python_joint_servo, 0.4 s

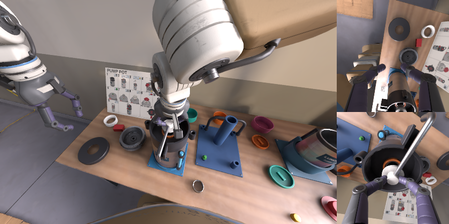R joints 135 -8 -104 104 -64 21 107, 345 0 279, 28 4 -96, -14 99 0, 20, tips 0 -18 145, 0 19 146. L joints 151 39 -124 120 -75 42 -17, 318 292 329, 0 0 -100, 100 0 0, 34, tips 0 26 146, 0 -25 147. Torso joints 484. Base. Camera 102 2 594, 68 0 -73, 1 -100 0
right.servo_j([2.357, -0.134, -1.813, 1.819, -1.109, 0.367, 1.861])
right.gripper.move(0.020)
right.move_thumb(0.000, -0.018, 0.145)
right.move_index(0.000, 0.019, 0.146)
left.servo_j([2.639, 0.676, -2.162, 2.102, -1.305, 0.728, -0.288])
left.gripper.move(0.034)
left.move_thumb(0.000, 0.026, 0.146)
left.move_index(0.000, -0.025, 0.147)
torso.move(0.484)
base.move(0.000, 0.000, 0.000)

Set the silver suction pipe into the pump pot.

right.servo_j([2.342, -0.136, -1.819, 1.826, -1.105, 0.348, 1.865])
right.gripper.move(0.006)
right.move_thumb(0.000, 0.010, 0.130)
right.move_index(0.000, -0.023, 0.122)
left.move_index(0.000, -0.024, 0.147)
